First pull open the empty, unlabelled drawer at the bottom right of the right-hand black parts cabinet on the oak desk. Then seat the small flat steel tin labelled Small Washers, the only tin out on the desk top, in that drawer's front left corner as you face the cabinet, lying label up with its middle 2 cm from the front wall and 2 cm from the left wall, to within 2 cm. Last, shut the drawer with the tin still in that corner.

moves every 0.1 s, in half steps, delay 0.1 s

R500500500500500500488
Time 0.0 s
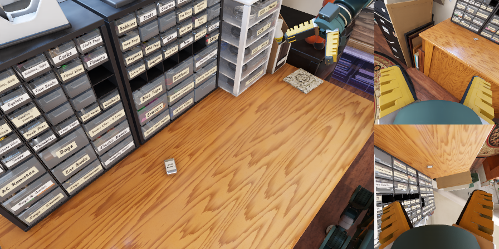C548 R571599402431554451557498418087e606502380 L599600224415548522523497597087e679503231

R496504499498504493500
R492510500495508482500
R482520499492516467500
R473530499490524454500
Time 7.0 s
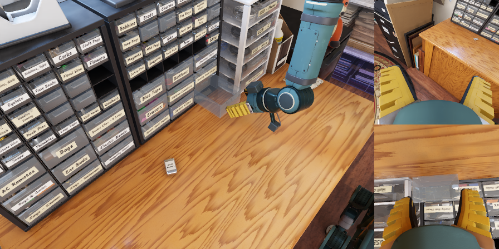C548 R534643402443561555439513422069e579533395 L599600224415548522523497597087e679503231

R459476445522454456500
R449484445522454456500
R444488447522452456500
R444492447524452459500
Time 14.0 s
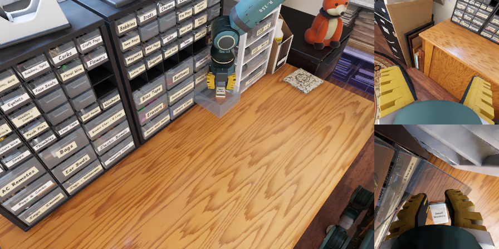C548 R521641419502599513600500490030e581536399 L599600224415548522523497597087e679503230

R498544501498500501500
R500546500498500501500
R500546500498498501500
R499540498498494501500
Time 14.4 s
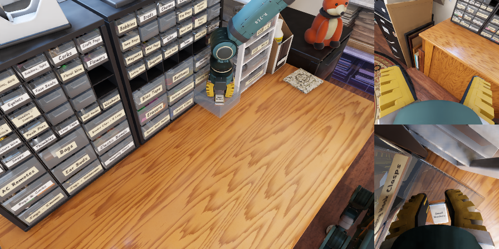C548 R520651420501599511600500491030e579543401 L599600224415548522523497597087e679503230

R497530497498492501500
R495516495496492501500
R498508493494492500500
R500502492
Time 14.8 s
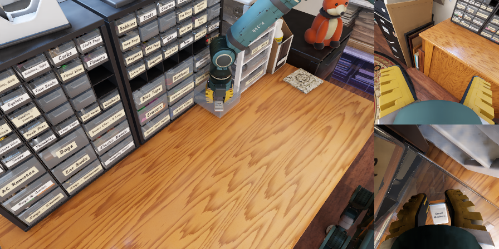C548 R520655418500600508600500497030e578547403 L599600224415548522523497597087e679503230

R500500494498496499500
hold
R499500496
hold
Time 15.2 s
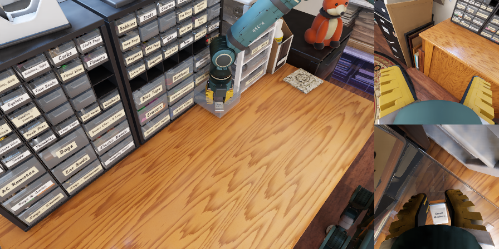C548 R520655418500600508600500499030e578547403 L599600224415548522523497597087e679503230

hold
R499500496500500500510
R499500496500500500507
hold
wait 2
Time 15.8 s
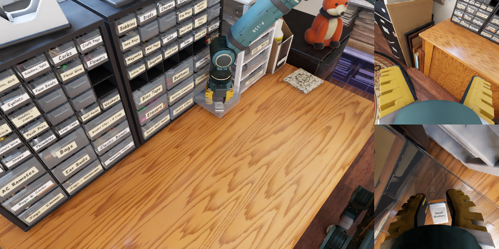C548 R520655418500600508600500499037e578547403 L599600224415548522523497597087e679503230

R500500500
R501496502502502501500
R502486507504504499500
R502472509506506500500
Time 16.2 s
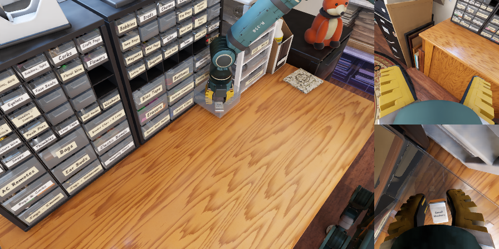C548 R520654418500600509600500497036e578546403 L599600224415548522523497597087e679503230

R502458507506506500500
R503446503508502500500e506454477
R505440497508500500500
R509450490514492502500
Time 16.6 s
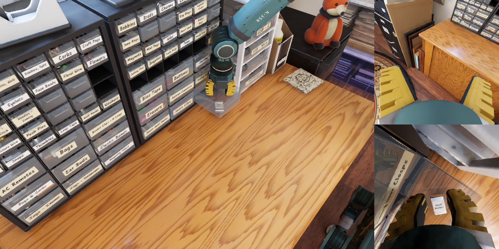C548 R521643419500599515600501495036e580536398 L599600224415548522523497597087e679503231

R520472481525480507500
R526488474530470510500
R525494469532468513500
R524496471530468510500
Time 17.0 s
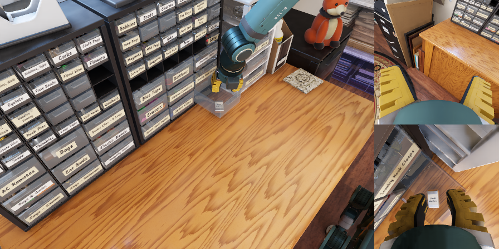C548 R525639414488593534599507515036e580525387 L599600224415548522523497597087e679503231

R523498475526472509500e485474448
R520498479525476509500
R521498477525474509500
R523498475528470510500e506500508
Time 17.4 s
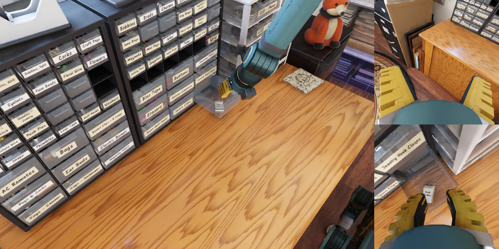C548 R531639409474584547593508536036e578521380 L599600224415548522523497597087e679503231

R523502475532468513500
R519512474534466513500
R514524479532466513500
R508538488530468512500
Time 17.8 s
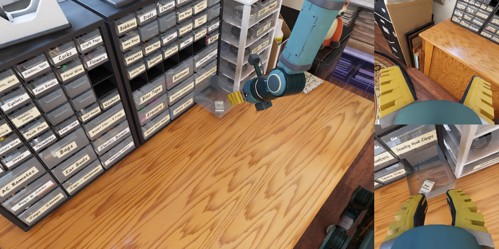C548 R535641403454568557580505559036e576525383 L599600224415548522523497597087e679503231

R503540497524474511500
R501532498517482507500
R501520498512490503500
hold
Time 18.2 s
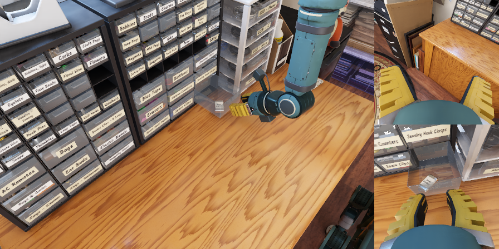C548 R535648403442558558571500571036e570536386 L599600224415548522523497597087e679503231

R500502500500498500500
hold
hold
R491500510
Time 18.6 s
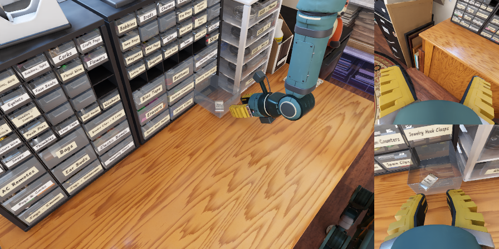C548 R535648403442558557570500571036e570536386 L599600224415548522523497597087e679503231

R482500520
R474500528
R470500533e506502510
R466500534e506502510
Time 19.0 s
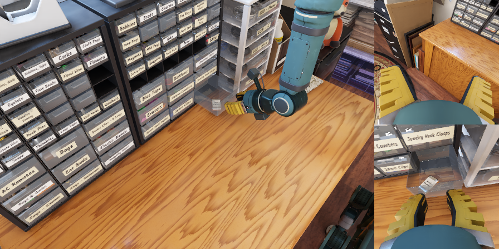C548 R530648408442558557570500571036e571537388 L599600224415548522523497597087e679503230

R466500534e502504507
R466498534e502506507
R465498536
R466500534
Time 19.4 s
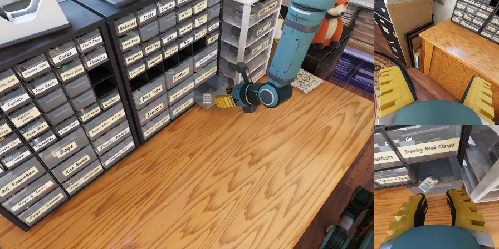C548 R522648416442558557570500571036e571538389 L599600224415548522523497597087e679503231

R468500533
R472500528
R475500524
R481500518
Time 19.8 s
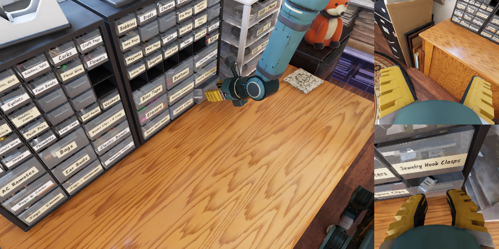C548 R516648422442558557570500571036e571540390 L599600224415548522523497597087e679503231

R489500511
R495498505
hold
hold
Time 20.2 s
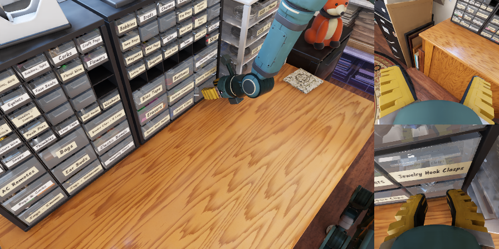C548 R515648423442558557570500571036e570540390 L599600224415548522523497597087e679503231

R505494489500500500540
R515486475500500500540
R527478454499500502540
R536470437499500502540
